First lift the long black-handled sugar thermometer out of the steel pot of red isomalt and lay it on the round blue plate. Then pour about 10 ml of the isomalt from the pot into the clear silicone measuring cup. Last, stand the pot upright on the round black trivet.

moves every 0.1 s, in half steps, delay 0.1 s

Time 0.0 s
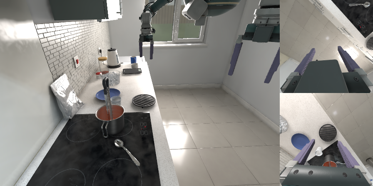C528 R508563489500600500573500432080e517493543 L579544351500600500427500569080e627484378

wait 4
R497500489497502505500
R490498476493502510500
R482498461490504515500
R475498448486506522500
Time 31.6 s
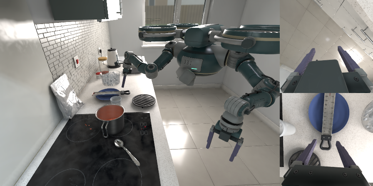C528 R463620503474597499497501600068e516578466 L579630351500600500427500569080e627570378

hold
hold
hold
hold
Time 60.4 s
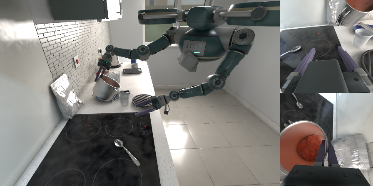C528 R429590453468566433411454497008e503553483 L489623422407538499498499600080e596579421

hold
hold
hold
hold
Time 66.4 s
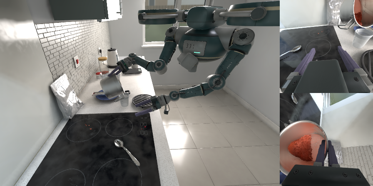C528 R449584458440531426452412503008e530574471 L489623422407538499498499600080e596579421

R504494500498500508500
R508494502498500508500
R508492502497498510500
R510494503497498510500
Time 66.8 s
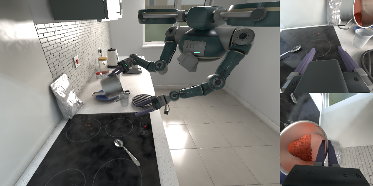C528 R450584458439527426456410504008e532575471 L489623422407538499498499600080e596579421

R508496502497500510500
R508494502496500507500
R507494504496500507500
R507494504497500510500
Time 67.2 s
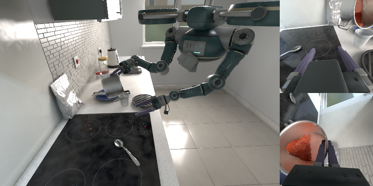C528 R452584459438522425460408506008e534575471 L490623422407538499498499600080e596579421

R508496502497500510500
R504496500
hold
hold
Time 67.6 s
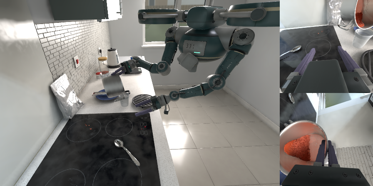C528 R453583459437518425464407507008e535576471 L490623422407538499498499600080e596579421

hold
hold
R498494499
hold
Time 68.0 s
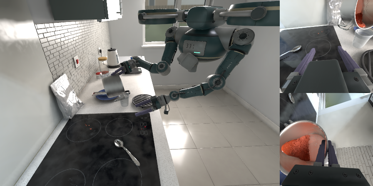C528 R453583459437519425464407507008e535576471 L489623422407538499498499600080e596579421

hold
hold
hold
hold
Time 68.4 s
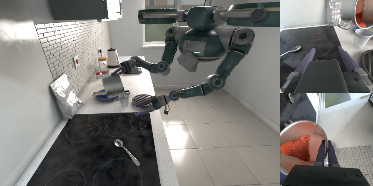C528 R453583459437519425464407507008e535576471 L489623422407538499498499600080e596579421

hold
R502494501498500504500
R504494502499500506500
R504496502499500506500
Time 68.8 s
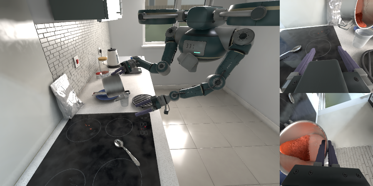C528 R453583459437518425465406507008e536576471 L489623422407538499498499600080e596579421

hold
hold
hold
hold
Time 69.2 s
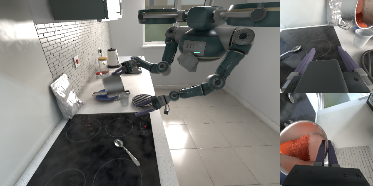C528 R454583459436517425467406507008e536576471 L489623422407538499498499600080e596579421

hold
R502494501498500504500
R504492502497500505500
R504494502497500505500
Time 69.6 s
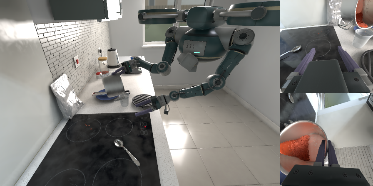C528 R454582459436516425468406508008e536576471 L489623422407538499498499600080e596579421

hold
hold
hold
hold
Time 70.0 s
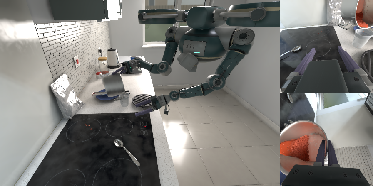C528 R455582460436515424469405508008e537577471 L489623422407538499498499600080e596579421

hold
R500496500500500504500
R502494501
R502496501498500504500
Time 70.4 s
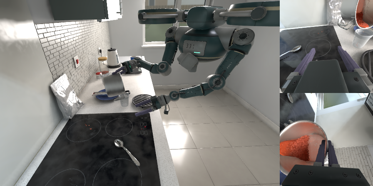C528 R455582460436514424470405508008e537577471 L489623422407538499498499600080e596579421

hold
hold
hold
hold
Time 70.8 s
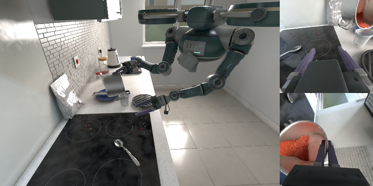C528 R455582460436514424470405509008e537577471 L489623422407538499498499600080e596579421

hold
hold
R500494500498500504500
R502494501
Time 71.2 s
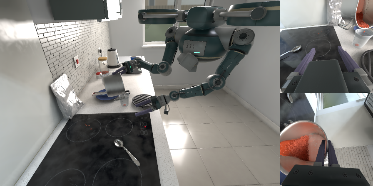C528 R455582460436513424470405509008e537577471 L489623422407538499498499600080e596579421

hold
hold
hold
hold
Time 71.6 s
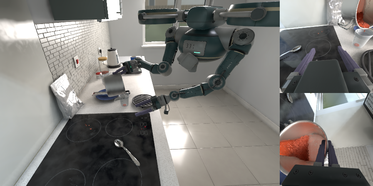C528 R455582460436513424471405509008e537577471 L489623422407538499498499600080e596579421

hold
hold
hold
hold
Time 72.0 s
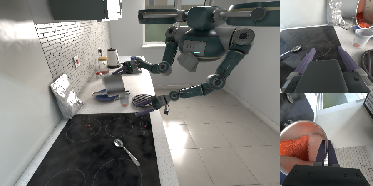C528 R455582460436513424471405509008e537577471 L489623422407538499498499600080e596579421

hold
hold
hold
hold
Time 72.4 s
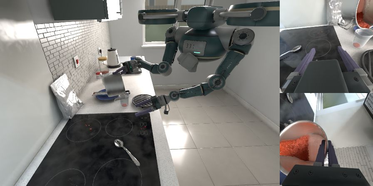C528 R455582460436513424471405509008e537577471 L489623422407538499498499600080e596579421

hold
R500496500498500504500
hold
hold
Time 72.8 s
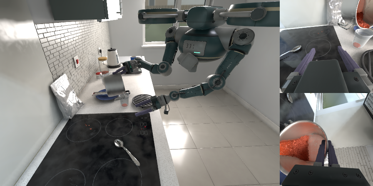C528 R455582460436512424471405509008e538577471 L489623422407538499498499600080e596579421

R500496500
hold
hold
hold
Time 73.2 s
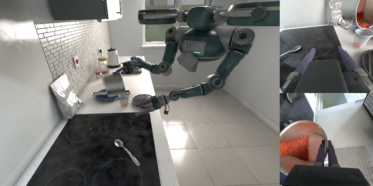C528 R456582460436512424471405509008e538577471 L489623422407538499498499600080e596579421

hold
hold
hold
hold
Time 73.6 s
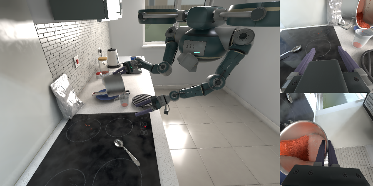C528 R456582460436512424471405509008e538577471 L489623422407538499498499600080e596579421

hold
hold
hold
hold
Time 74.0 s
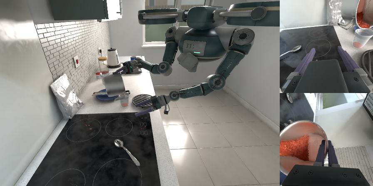C528 R456582460436512424471405509008e538577471 L489623422407538499498499600080e596579421

hold
hold
R500496500500500504500
R502496501
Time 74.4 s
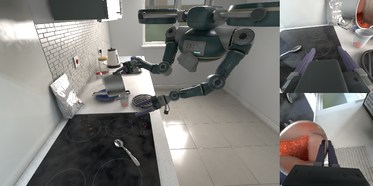C528 R456582460436512424471405509008e538577471 L489623422407538499498499600080e596579421

R502496501498500504500
hold
hold
hold
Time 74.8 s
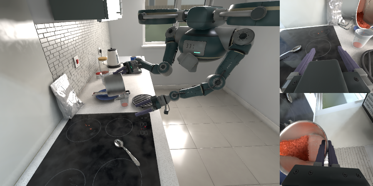C528 R456582460436511424472404509008e538577471 L489623422407538499498499600080e596579421

hold
hold
R484500496503500490500
R471506491506500480500
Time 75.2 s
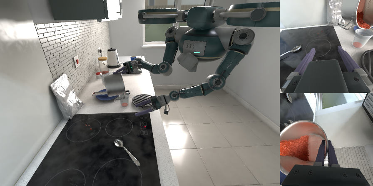C528 R456582460436512424472405509008e537577471 L490623422407538499498499600080e596579421

R463508489507500474500
R463508489508500472500
R464506492508500472500
R465504493507502474500
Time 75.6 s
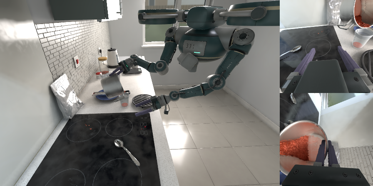C528 R448584457441530425452412503008e529574472 L490623422407538499498499600080e596579421

R470504493505502478500
R476502494504500484500
R486500497503500490500
hold
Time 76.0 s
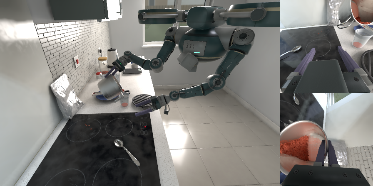C528 R443586456445541427440420499008e523571473 L489623422407538499498499600080e596579421

hold
hold
hold
hold
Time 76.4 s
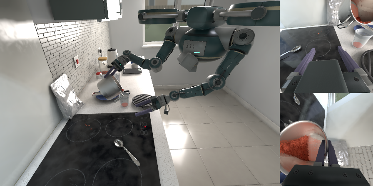C528 R443586456446543428439421499008e523570473 L489623422407538499498499600080e596579421

hold
hold
hold
hold
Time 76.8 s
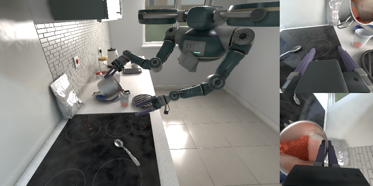C528 R443586456446543428439421499008e523570473 L489623422407538499498499600080e596579421

hold
hold
hold
hold
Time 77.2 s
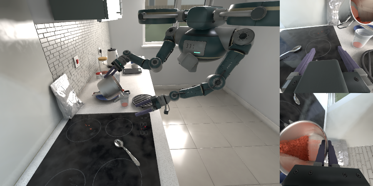C528 R443586456446543428439421499008e523570473 L489623422407538499498499600080e596579421

hold
hold
hold
hold
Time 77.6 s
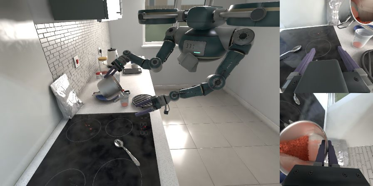C528 R443586456446543428439421499008e523570473 L489623422407538499498499600080e596579421

hold
hold
hold
hold
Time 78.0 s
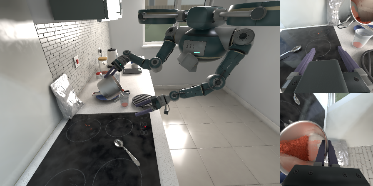C528 R443586456446543428439421499008e523570473 L489623422407538499498499600080e596579421

hold
hold
hold
hold
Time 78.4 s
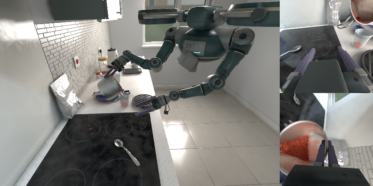C528 R443586456446543428439421499008e523570473 L489623422407538499498499600080e596579421

hold
hold
hold
hold
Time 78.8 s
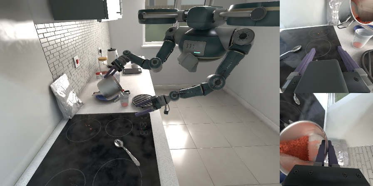C528 R443586456446543428439421499008e523570473 L489623422407538499498499600080e596579421

hold
hold
hold
hold
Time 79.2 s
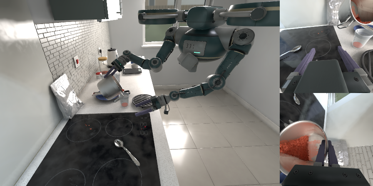C528 R443586456446543428439421499008e523570473 L489623422407538499498499600080e596579421

hold
hold
hold
hold
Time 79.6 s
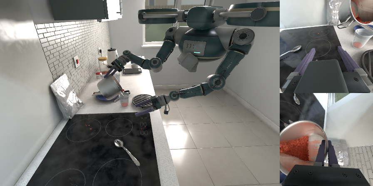C528 R443586456446543428439421499008e523570473 L489623422407538499498499600080e596579421

hold
hold
hold
hold
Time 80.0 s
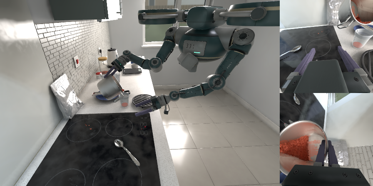C528 R443586456446543428439421499008e523570473 L489623422407538499498499600080e596579421

hold
hold
hold
hold
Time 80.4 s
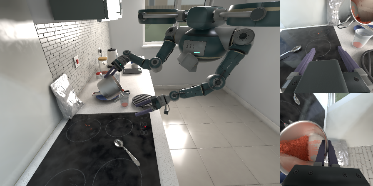C528 R443586456446543428439421499008e523570473 L489623422407538499498499600080e596579421

hold
hold
hold
hold
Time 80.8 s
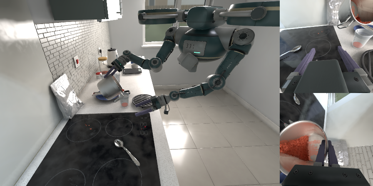C528 R443586456446543428439421499008e523570473 L489623422407538499498499600080e596579421

hold
hold
hold
hold
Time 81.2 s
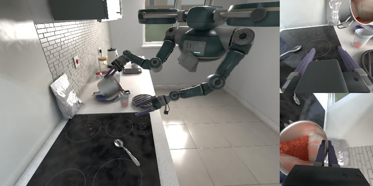C528 R443586456446543428439421499008e523570473 L489623422407538499498499600080e596579421

hold
hold
hold
hold
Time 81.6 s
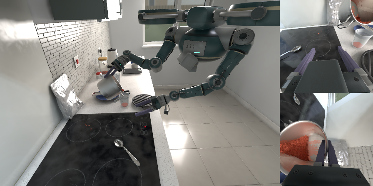C528 R443586456446543428439421499008e523570473 L489623422407538499498499600080e596579421

hold
hold
hold
hold
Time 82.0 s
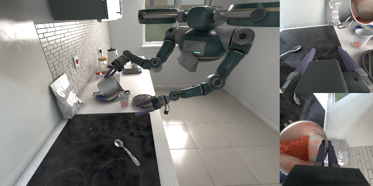C528 R443586456446543428439421499008e523570473 L489623422407538499498499600080e596579421

hold
hold
hold
hold
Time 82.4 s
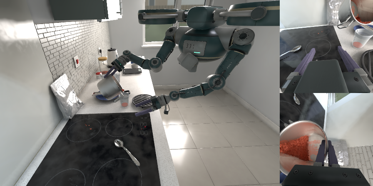C528 R443586456446543428439421499008e523570473 L489623422407538499498499600080e596579421

hold
hold
hold
hold
